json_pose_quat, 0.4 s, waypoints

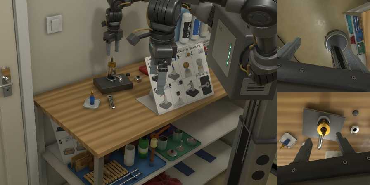R 533 -554 1028, -1 0 -100, -69 -72 1, 60. L 481 411 1371, 0 0 -100, 0 -100 0, 110. Base. Camera 693 1381 1890, -14 -86 -50, -99 12 8
{"right": {"position": [0.533, -0.554, 1.028], "rotation": [0.002, 0.929, -0.371, -0.003], "gripper": 0.060}, "left": {"position": [0.481, 0.411, 1.371], "rotation": [0.000, 1.000, 0.000, 0.000], "gripper": 0.110}, "base": [0.000, 0.000, 0.000]}

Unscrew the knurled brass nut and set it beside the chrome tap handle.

{"right": {"position": [0.533, -0.555, 0.976], "rotation": [0.001, 0.872, -0.489, -0.001]}}
